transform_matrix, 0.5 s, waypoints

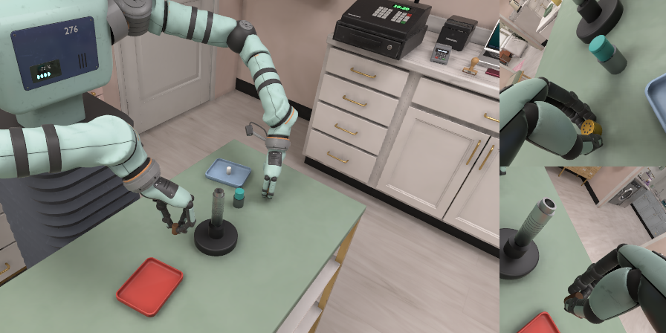R 525 -79 135, 0 0 -100, 89 47 0, 5, tips 12 28 104, 18 45 106, 3 47 105. L 532 245 13, 0 0 -100, -57 82 0, 13, tips 13 -25 104, 20 -50 105, 6 -50 105. Base. Camera 887 -429 664, -42 68 -61, 80 59 10
right matrix: -0.465 0.885 0.003 0.525 0.885 0.465 0.003 -0.079 0.002 0.004 -1.000 0.135; gripper: 0.005; thumb: 0.012 0.028 0.104; index: 0.018 0.045 0.106; middle: 0.003 0.047 0.105
left matrix: -0.819 -0.574 0.002 0.532 -0.574 0.819 -0.001 0.245 -0.001 -0.002 -1.000 0.013; gripper: 0.013; thumb: 0.013 -0.025 0.104; index: 0.020 -0.050 0.105; middle: 0.006 -0.050 0.105
base: 0.000 0.000 0.000

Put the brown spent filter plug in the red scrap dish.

right matrix: -0.417 0.909 -0.004 0.520 0.909 0.417 -0.005 -0.142 -0.003 -0.006 -1.000 0.051; gripper: 0.000; thumb: 0.013 0.035 0.102; index: 0.017 0.039 0.104; middle: 0.003 0.045 0.104
left matrix: -0.819 -0.574 0.002 0.532 -0.574 0.819 -0.001 0.244 -0.001 -0.002 -1.000 0.013; gripper: 0.000; thumb: 0.013 -0.032 0.103; index: 0.019 -0.047 0.105; middle: 0.006 -0.048 0.104
